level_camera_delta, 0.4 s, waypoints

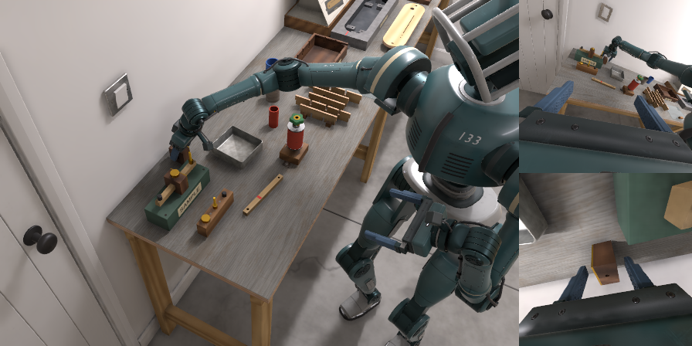R -247 1104 1062, -33 93 17, -48 0 -88, 66. L 280 855 626, -75 31 59, 56 -20 81, 110. Base. Camera 1149, 0 75 66, 100 -1 0

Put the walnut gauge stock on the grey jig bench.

R500500500500500500457 L500500500 B500500500
